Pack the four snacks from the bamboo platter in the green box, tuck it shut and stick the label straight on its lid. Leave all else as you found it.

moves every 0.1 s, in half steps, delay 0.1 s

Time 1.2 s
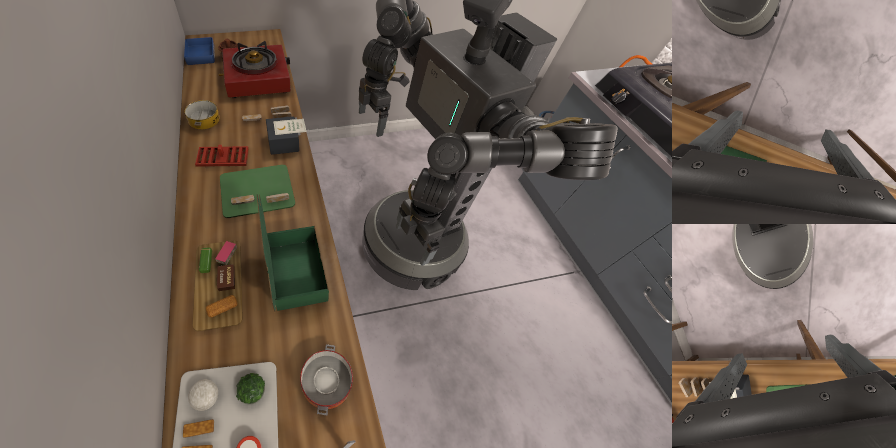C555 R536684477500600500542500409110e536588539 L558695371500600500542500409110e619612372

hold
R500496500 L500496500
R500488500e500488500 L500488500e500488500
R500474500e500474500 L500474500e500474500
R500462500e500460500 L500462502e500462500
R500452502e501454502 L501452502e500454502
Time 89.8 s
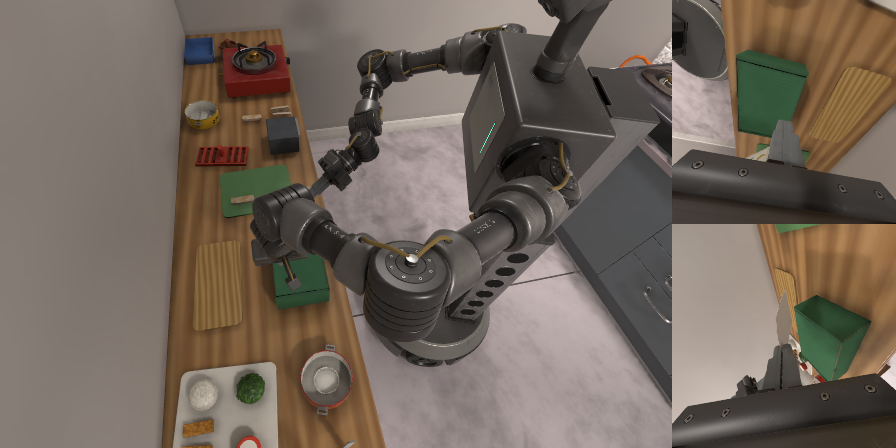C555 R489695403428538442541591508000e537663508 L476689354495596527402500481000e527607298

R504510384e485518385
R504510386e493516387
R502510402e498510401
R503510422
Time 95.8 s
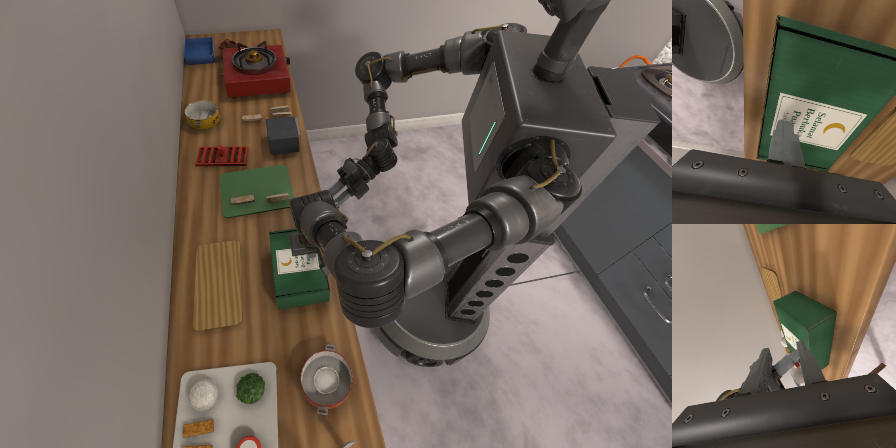C555 R502703408427538443541591507035e538662513 L492714374495597524402500481000e519620308

L521438441
L528452422
L531458411
L531460411
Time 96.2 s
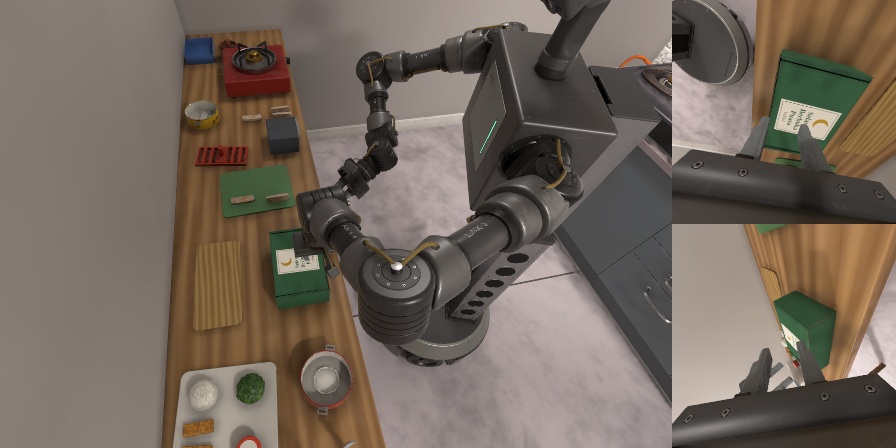C555 R502703408427538443541591507035e539662513 L497701362495597523402500481040e530613293

L532460413
L531462417
L520476445
hold
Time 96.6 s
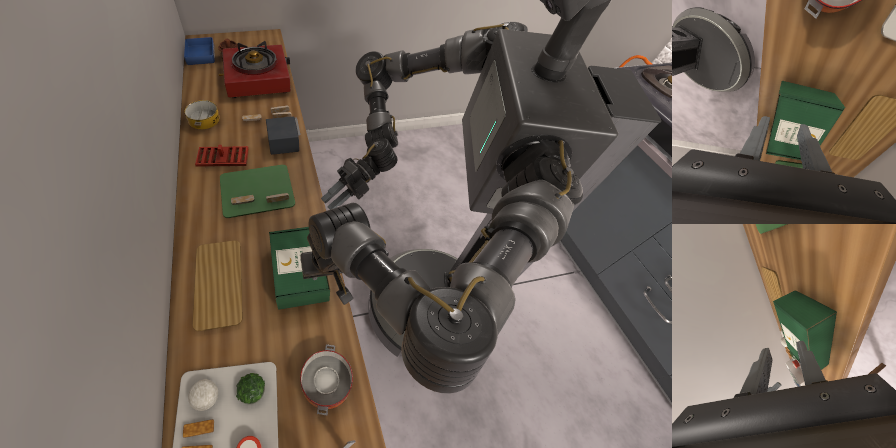C555 R502703408427538443541591507035e539662513 L502694346495597524402500481040e541612283

hold
hold
hold
hold
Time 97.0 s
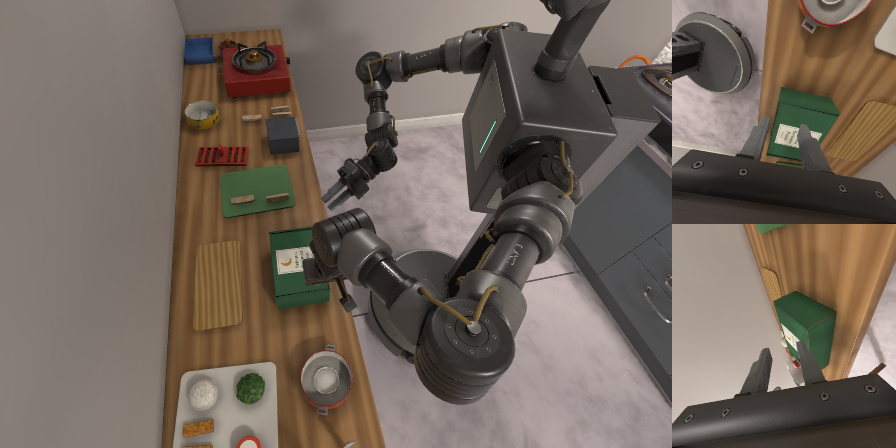C555 R502703408427538443541591507035e539662513 L503693344495597523402500481040e544612281

L502500499
hold
R500500500
hold
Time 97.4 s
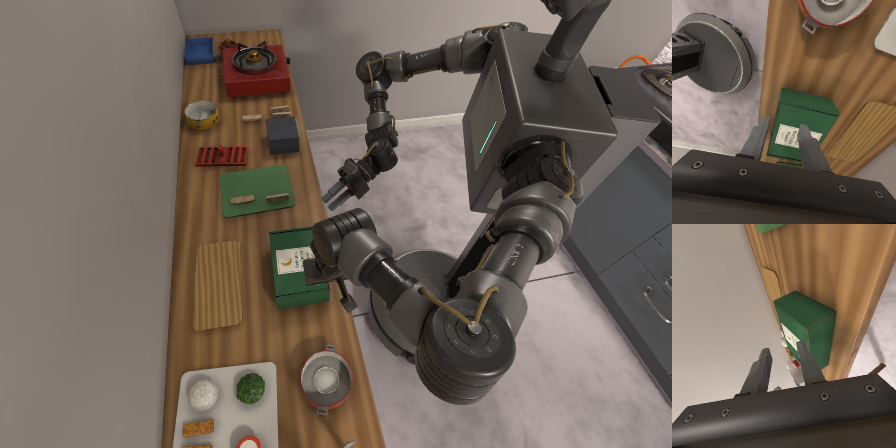C555 R502703408427538443541591507035e539662513 L503693343495597523402500481040e544612281

hold
hold
hold
hold
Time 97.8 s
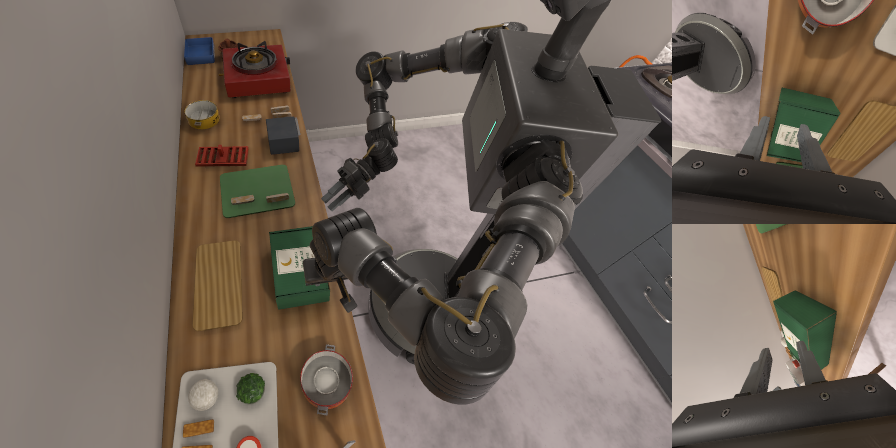C555 R502703408427538443541591507035e539662513 L503693343495597523402500481040e544612281

hold
hold
hold
hold
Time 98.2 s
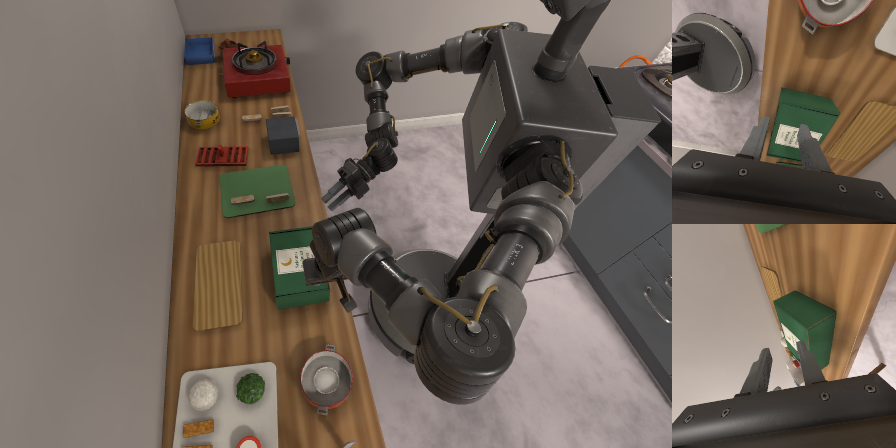C555 R502703408427538443541591507035e539662513 L503693344495597523402500481040e544612281

done
